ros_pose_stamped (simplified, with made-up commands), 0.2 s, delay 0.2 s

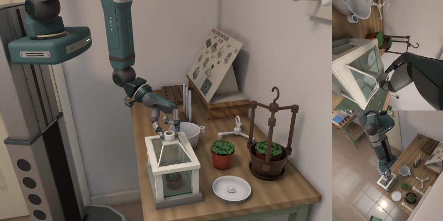R 527 -221 194, 26 -68 -68, 93 37 -3, 15, tips 15 26 124, 15 68 125, 6 45 64. Base. Camera 679 -990 652, -18 88 -43, 98 17 -5
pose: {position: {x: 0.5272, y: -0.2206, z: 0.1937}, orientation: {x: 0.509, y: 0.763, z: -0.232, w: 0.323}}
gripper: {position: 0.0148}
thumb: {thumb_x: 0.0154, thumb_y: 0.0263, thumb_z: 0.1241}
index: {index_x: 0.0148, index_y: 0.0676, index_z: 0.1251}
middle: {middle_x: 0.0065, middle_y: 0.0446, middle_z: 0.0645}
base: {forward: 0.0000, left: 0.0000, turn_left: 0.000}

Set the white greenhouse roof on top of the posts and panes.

pose: {position: {x: 0.5273, y: -0.2206, z: 0.1926}, orientation: {x: 0.509, y: 0.763, z: -0.232, w: 0.323}}
gripper: {position: 0.0248}
thumb: {thumb_x: 0.0151, thumb_y: 0.0187, thumb_z: 0.1242}
index: {index_x: 0.0148, index_y: 0.0756, index_z: 0.1252}
middle: {middle_x: 0.0065, middle_y: 0.0436, middle_z: 0.0665}
